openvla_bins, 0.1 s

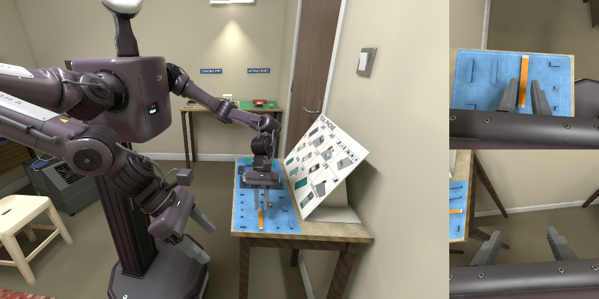R -39 196 456, 66 71 26, -10 42 -90, 68. L 124 195 732, -4 100 -7, -99 -4 10, 20. Base. Camera 535, -2 -91 -42

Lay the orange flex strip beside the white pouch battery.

128 128 128 128 128 128 158 128 135 128 127 129 128 46 128 128 128
